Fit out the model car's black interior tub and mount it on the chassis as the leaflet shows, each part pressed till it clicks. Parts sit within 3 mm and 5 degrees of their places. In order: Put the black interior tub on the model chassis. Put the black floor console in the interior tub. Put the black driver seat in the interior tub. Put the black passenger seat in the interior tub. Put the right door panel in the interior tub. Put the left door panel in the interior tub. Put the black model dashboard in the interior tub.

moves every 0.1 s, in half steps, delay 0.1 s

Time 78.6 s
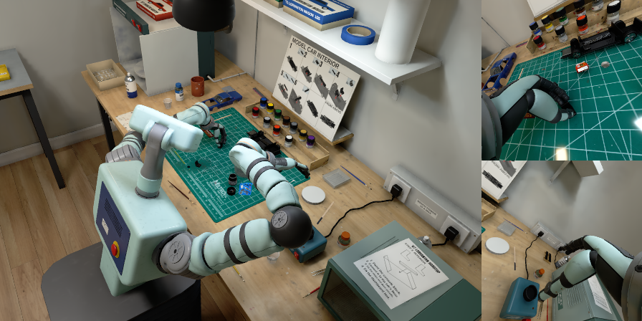C541 R546704464532595508592467523080t513490603i518589604m503590605e534664384 L488770589519595474453486413016t513475605i520446605m505446605e400751562

Lt500496500i500502500m500502500
Lt500494500i500505500m500504500
Lt500494500m500504500
Lt500494500i500505500m500505500
Lt500494500i500505500m500505500
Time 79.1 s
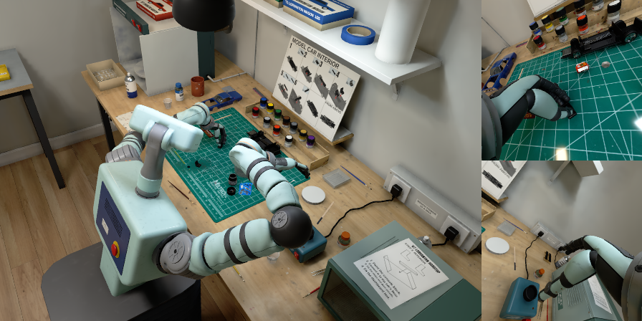C541 R546704464532595507592467523080t513490603i518589604m503590605e534664384 L488770589519595474453486413008t513471605i520450605m505449605e400751562

Lt500494499i500505500m500505500
L499496498i500506500m500505500
L499488498i499502499m500501499e508504500
L499478496t500491497i498503498m500502498
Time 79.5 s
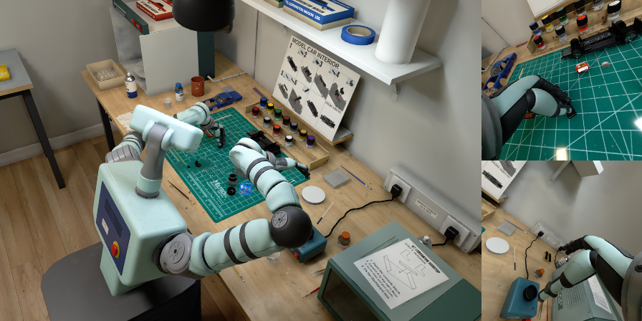C541 R546704464532595507592467523080t513490603i518589604m503590605e534664384 L488770589519595474453486413001t513467605i521454606m505454606e400751562

L499466496t501486495i498504497m500504497
L498456499
L499460498i499505498
L499470498t501489496
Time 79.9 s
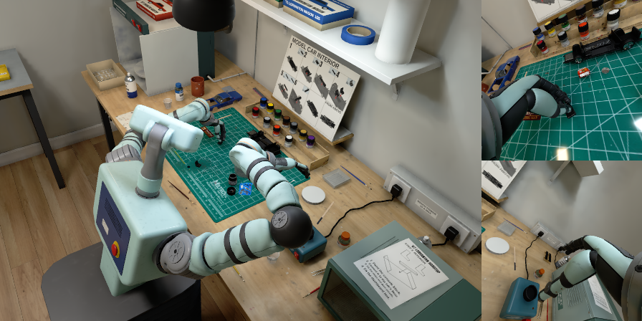C541 R546704464532595507592467523080t513490603i518589604m503590605e534664384 L488764589519595474453486413000t513466605i520454605m506453605e400748563

L499482498m499506497
hold
hold
hold
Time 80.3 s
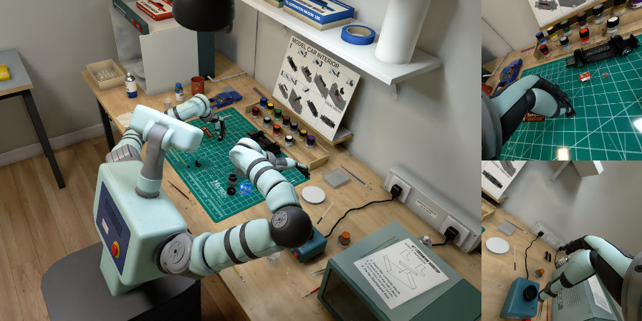C541 R546704464532595507592467523080t513490603i518589604m503590605e534664384 L488760589519595474453486413000t513466605i520454605m506453605e401745564

R504476499500496500500
R509454502502490501500
R517434508502480501500
R524424512502472501500 L499496496
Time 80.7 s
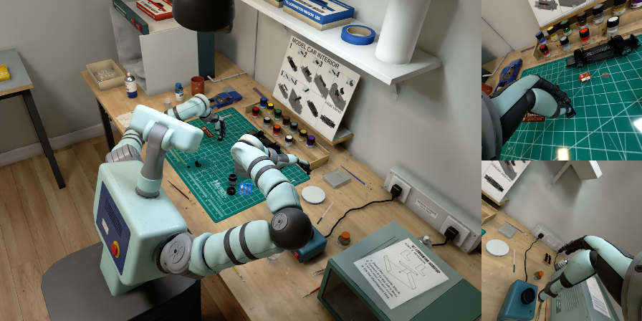C541 R547700465531595509591468526080t513490603i518589604m503590605e534665383 L488760589519595474453486413000t513466605i520454605m505453605e401745564

R531448514504466501500
R534488517504464499500
R534534515503466497500
R529566514503470497500
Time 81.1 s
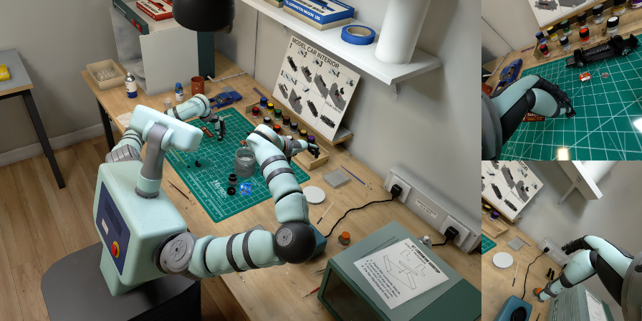C541 R553690469527595517582468547080t513490603i518589604m503590605e537670378 L488760589519595474453486413000t513466605i520454605m505453605e401745564

R519566509503478497500
R509546504502486499500
R502522499
R498504499500498500500
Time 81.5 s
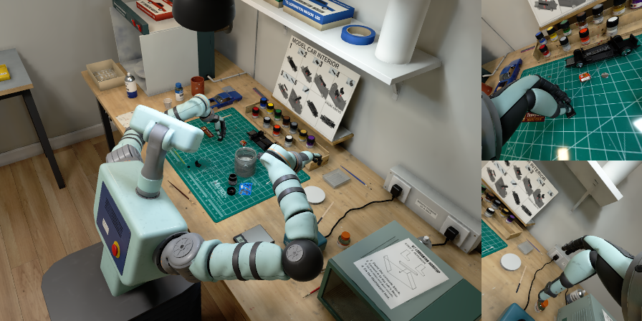C541 R558703472525594523573466560080t513490603i518589604m503590605e541680374 L488760589519595474453486413000t513466605i520454605m505453605e401745564

hold
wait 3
R499498496
hold
hold
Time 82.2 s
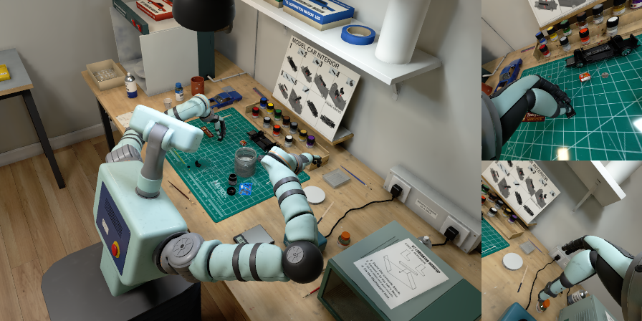C541 R558704472525594523572466560080t513490603i518589604m503590605e541680374 L488760589519595474453486413000t513466605i520454605m505453605e401745564

hold
R499494498 L499494498
Re501506504 L498492499e507506504
R497494497e504516505 Le507512509
Re508526506 L499494498e506512515
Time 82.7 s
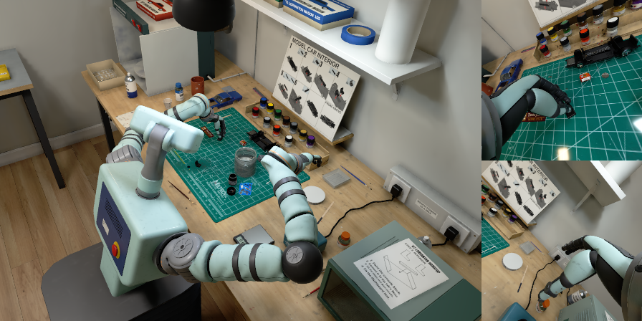C541 R558704472525594523572466560080t513490603i518589604m503590605e541680374 L487760589519595474453486413000t513466605i520454605m505453605e401746565

R499494498502500499500e509532508 Le506512519
Re510536512 L499494498t502489496e506512519
Re512538513 Le506512519
R497494497e510534514 Le507512517
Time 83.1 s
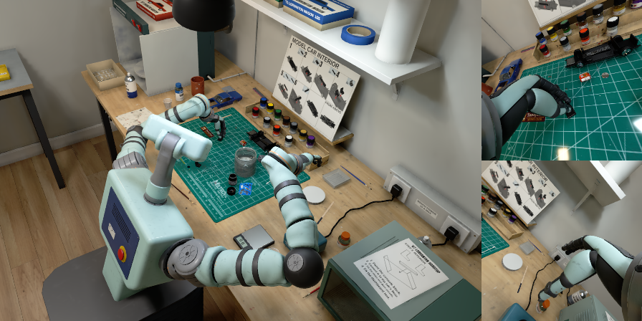C541 R558704472525594524572466560080t513490603i518589604m503590605e542687375 L488760589519595474453486413000t513466605i520454605m505453605e402748568

R497498497e510532514 L497496497e506512515
R499498498e510526514 Le505510511
R499498498e508518512 L499498498
hold
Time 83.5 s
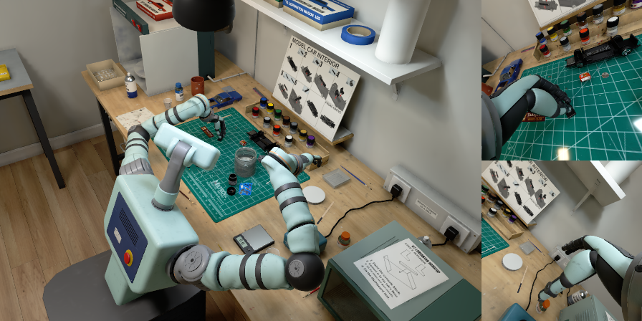C541 R558704472525594524572466560080t513490603i518589604m503590605e544694377 L488760589519595474453486413000t513466605i520454605m505453605e402750571

hold
hold
hold
hold
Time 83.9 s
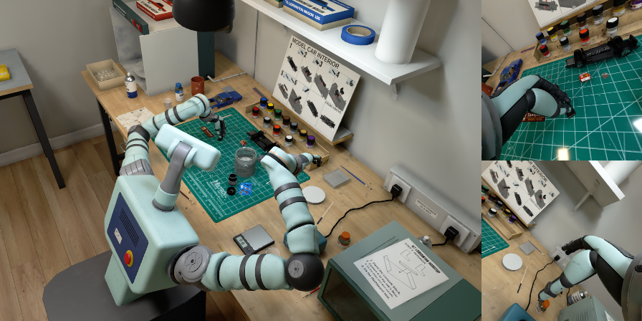C541 R558704472525594524572465560080t513490603i518589604m503590605e544694377 L488760589519595474453486413000t513466605i520454605m505453605e402750572

L504486499506496500500
L510472497513490501500
L516456497518486499500
L522446498525482499500
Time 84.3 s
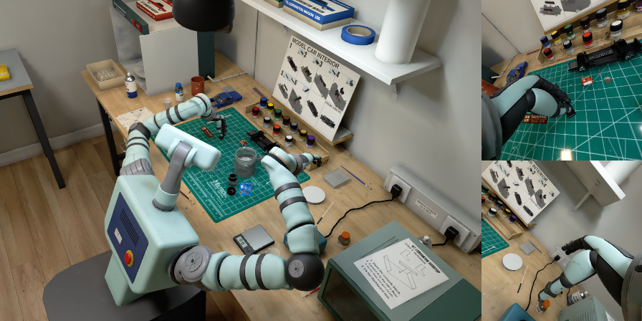C541 R558704472525594524572465560080t513490603i518589604m503590605e545695377 L489757589520596481457491410000t513466605i520454605m505453605e403748572

L529442498527478499500
L530440497526476497500e555472509
L530442497526476495500
L533444499525476493500
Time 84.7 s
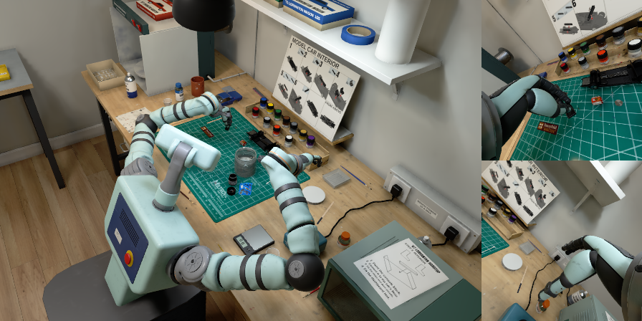C541 R558704472525594524572465560080t513490603i518589604m503590605e545695377 L496744590522597504473510404000t513466605i520454605m505453605e411738574

L537446500523474491500
L540452501518472491500
L546468501509470489500
L551482504501468487500
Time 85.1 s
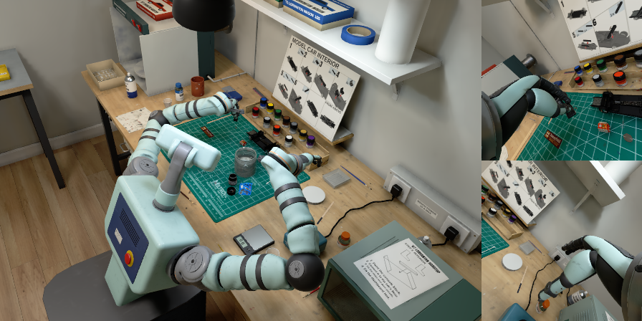C541 R558704472525594524572465560080t513490603i518589604m503590605e545695378 L505734592525594523494525403000t513466605i520454605m505453605e425733575

L552492506496468487500e569478486
L551496504492468488500e564470484
L551498504490468486500e565472479
L551506504490468486500e562474476
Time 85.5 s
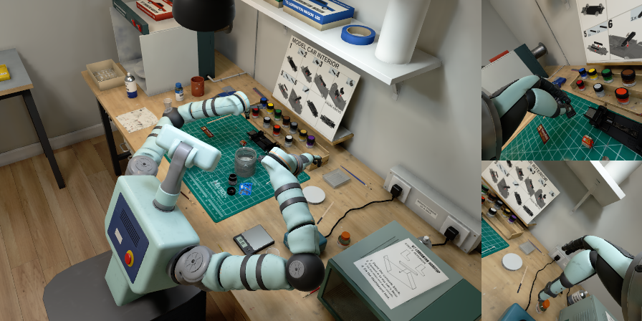C541 R558704472525594524572465560080t513490603i518589604m503590605e545695377 L517733593527593526521520404000t513466605i520454605m505453605e440727572

L549522505486470487500e557482475
L545542506480472489500e555492476
L543556506478474490500e554508476
L543564506476474490500
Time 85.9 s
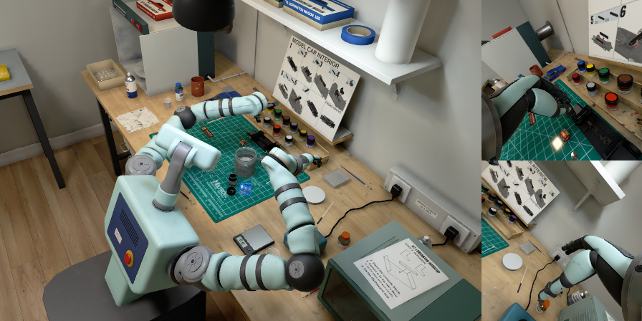C541 R558704472525594524572465560080t513490603i518589604m503590605e545694377 L528739595529593521543507410000t513466605i520454605m505453605e452722567

L541570507474476491500
L537570506475480493500
L526556503482484495500
L515536502489490497500
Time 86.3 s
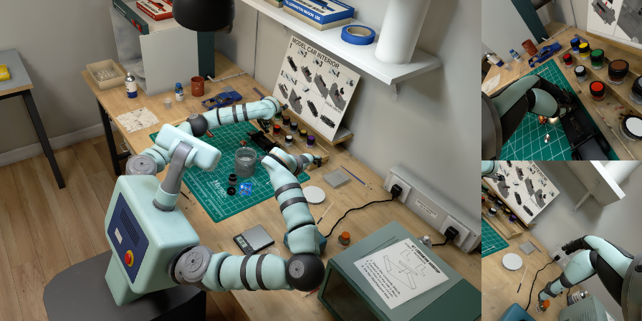C541 R558704472525594524572465560080t513490603i518589604m503590605e544694377 L537754596531595509558489419000t513466605i520454605m505453605e464727561

L506518500493496498500
L499508498
hold
hold
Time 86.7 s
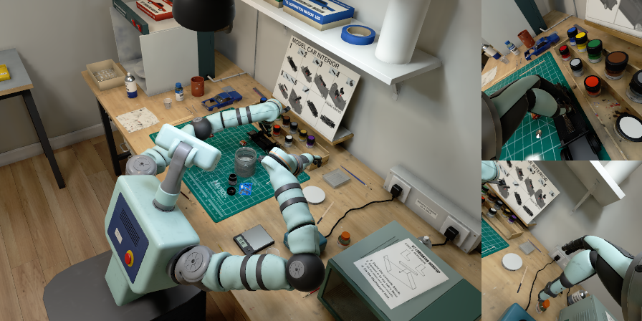C541 R558704472525594524572465560080t513490603i518589604m503590605e544694377 L539759597532595507561485422000t513466605i520454605m505453605e468729558

hold
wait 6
L493496498
hold
hold
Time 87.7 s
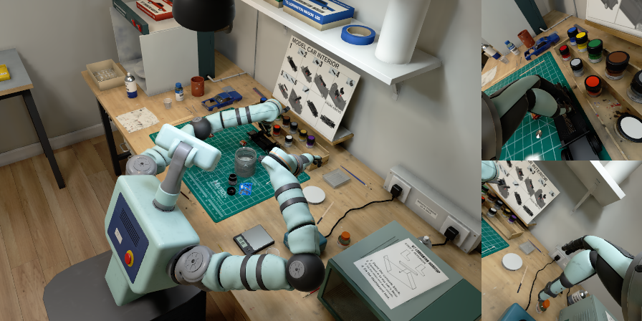C541 R558704472525594524572465560080t513490603i518589604m503590605e544694377 L539759597532595507561485422000t513466605i520454605m505453605e467729559

hold
L498506494
L498516494
L499524496
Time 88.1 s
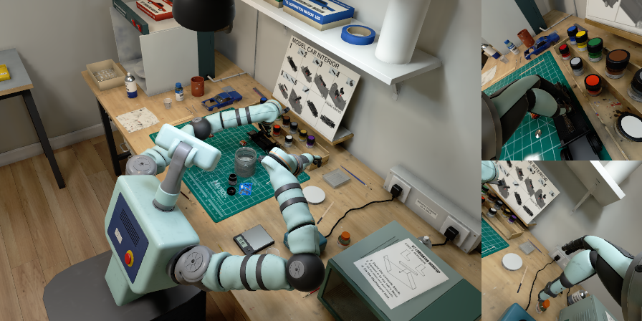C541 R558704472525594524572465560080t513490603i518589604m503590605e544694377 L539760596532594507560485422000t513466605i520454605m505453605e467729559

L497526497
L495520497498500499500
L496512499
L497508497500500500500
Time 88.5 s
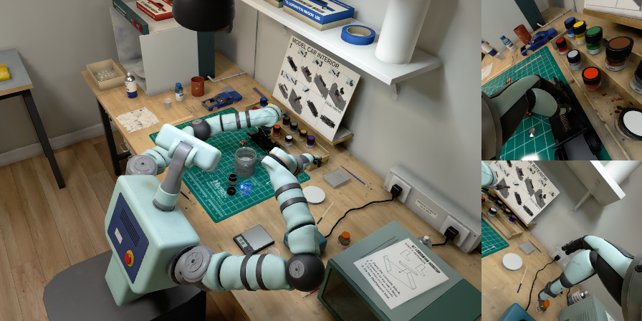C541 R558704472525594524572465560080t513490603i518589604m503590605e545694377 L539766596532594506560484422000t513466605i520454605m505453605e466732559

L497504497
hold
hold
hold
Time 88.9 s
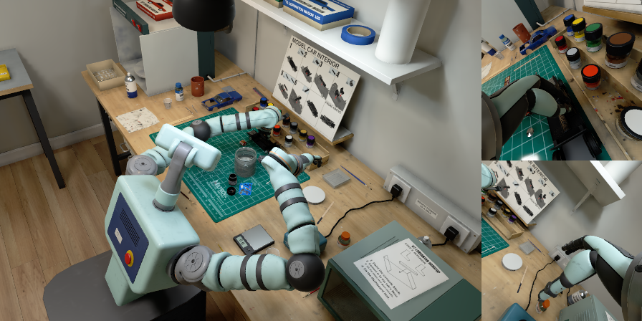C541 R558704472525594524572465560080t513490603i518589604m503590605e544694377 L539767596532594506560484422000t513466605i520454605m505453605e466733559

hold
L497496497500504500500
L498496499500508500500
L496500499
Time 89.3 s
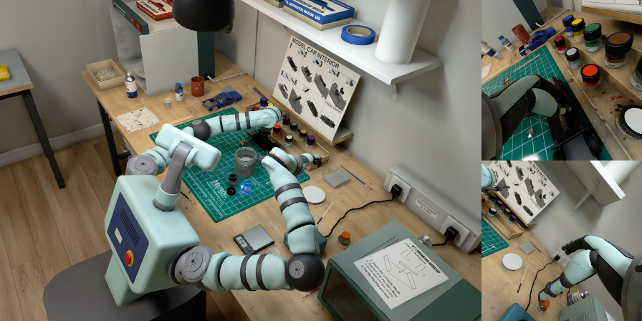C541 R558704472525594524572465560080t513490603i518589604m503590605e544694377 L539767596532595505559484421000t513466605i520454605m505453605e466733560

L495506497
L497510497
L498510499
L498510499
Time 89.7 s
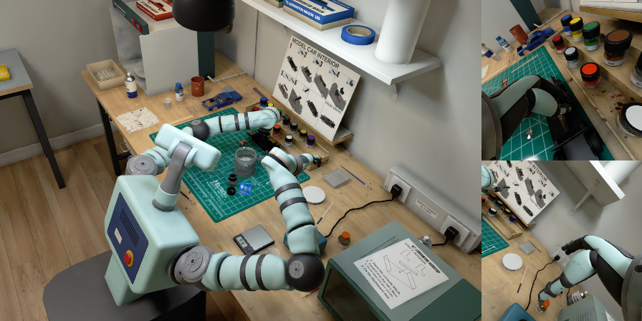C541 R558704472525594524572465560080t513490603i518589604m503590605e544694377 L539768596533594505558484420000t514465605i520453605m505453605e465734560

hold
L498502499
L498496499
L498492499
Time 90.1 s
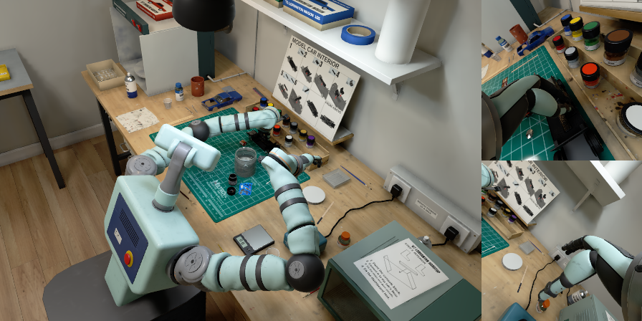C541 R558705472525594524572466560080t513490603i518589604m503590605e545695377 L539768596532594505558484420000t514465605i520453605m505453605e465734560

L498488499
L497486497
L497488497
hold
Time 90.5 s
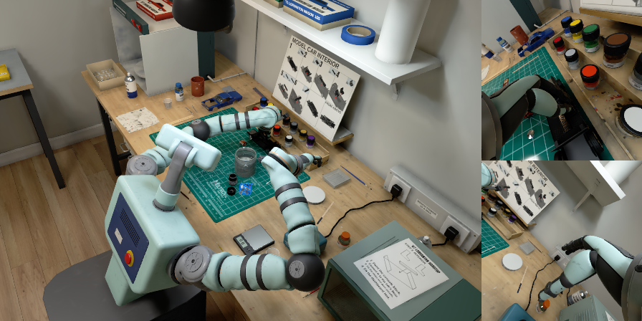C541 R558704472525594524572465560080t513490603i518589604m503590605e544694377 L539766596532594505558484420000t513465605i520453605m505453605e465733560

hold
hold
L495500497t500490496
L495502497
L497504497
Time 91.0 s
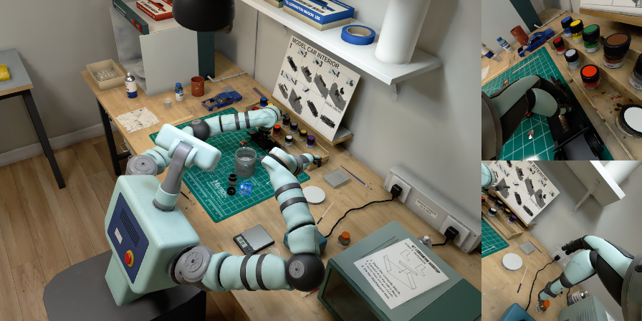C541 R558704472525594524572465560080t513490603i518589604m503590605e544694377 L539766596532594505558484420000t513466604i520453605m505453605e465733560

L497504497t501492498i499503499m499505498
Lt500497499i500501499m500502499
Lt500501500i500499500m500499500
Li500499500m500498500
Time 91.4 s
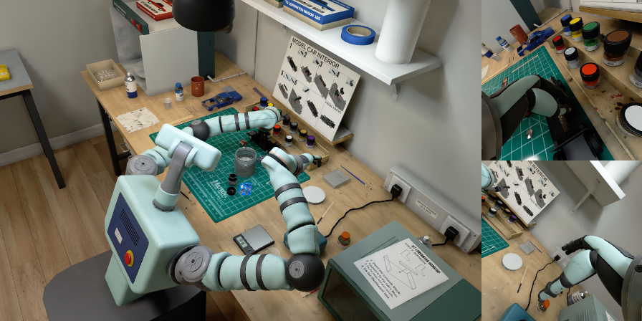C541 R558704472525594524572465560080t513490603i518589604m503590605e544694377 L539767596532594505558484420001t513466605i520453605m505453605e465734560

Lt500502500i500498500m500498500
Lt500502500i500497500m500497500
Lt500507500i500495500m500495500
Li500496500m500497500
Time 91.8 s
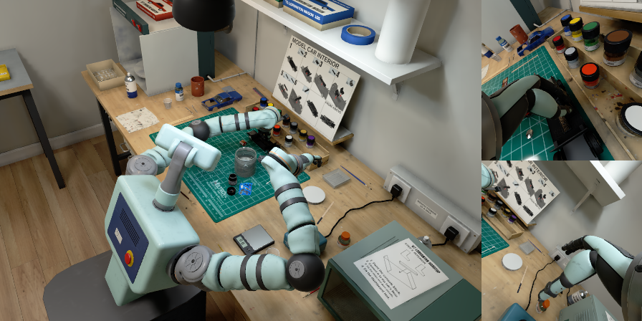C541 R558704472525594524572465560080t513490603i518589604m503590605e544694377 L539768596532595505558484420006t513469605i520450605m505450605e465734560

Lt500504500i500498500m500498500
hold
Lm500499500
Lm500499501
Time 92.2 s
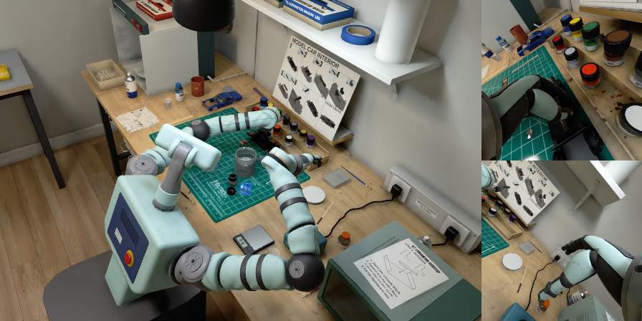C541 R558704472525594524572465560080t513490603i518589604m503590605e544694377 L539767596532595505558484420013t513474605i520448605m505448605e465734560

L498494499
L498480499m500499501
L495464497
L495456497
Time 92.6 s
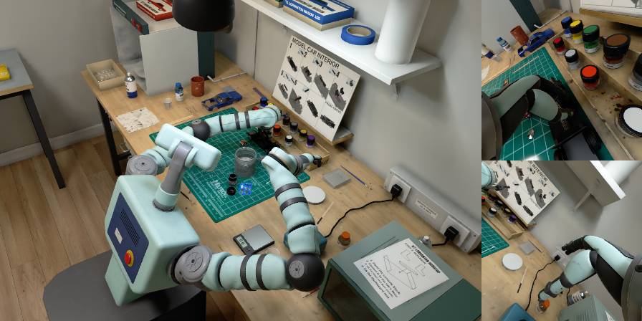C541 R558704472525594524572465560080t513490603i518589604m503590605e544694377 L539765596532595505558484420014t513474605i520448605m505447606e466733560

L497460497m500500499
L497474497
hold
hold
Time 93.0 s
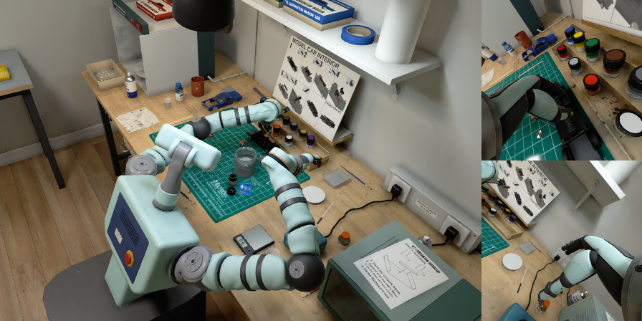C541 R558704472525594524572465560080t513490603i518589604m503590605e544694377 L539759596532594505558484420014t513474605i520448605m505447605e466729559

hold
hold
B497496500
B492487500
R498496492500500500500 B486478500
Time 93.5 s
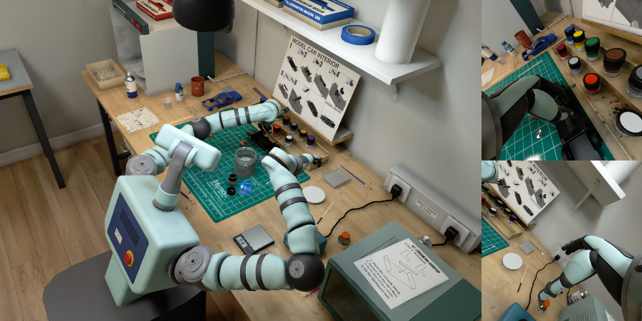C541 R558704471525594524572466560080t513490603i518589604m503590605e544694376 L539760596532595504558484420014t513474605i520448605m505447605e466729558

B481469501
B476462501
B472455500
B469450500
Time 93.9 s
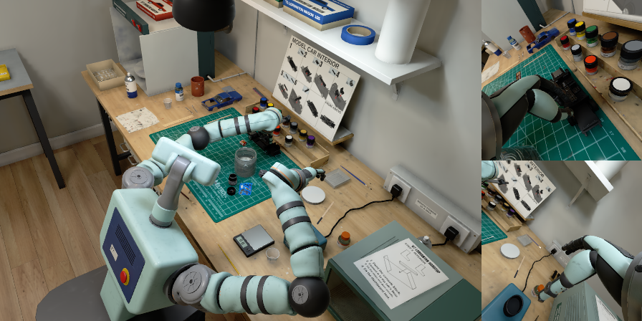C541 R558704453525594524572466560080t513490603i518589604m503590605e545694361 L539759578532594505558484420014t513474605i520448605m505447605e466729544

B467447501
B466445501
R498496499 B465444500
B466445500
